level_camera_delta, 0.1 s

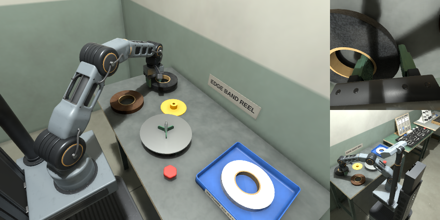R -50 563 851, -1 100 -1, -86 -1 -50, 49. Base. Camera 1421, 1 67 74, 100 -2 0

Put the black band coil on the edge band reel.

R501445496501500499490 B500500500
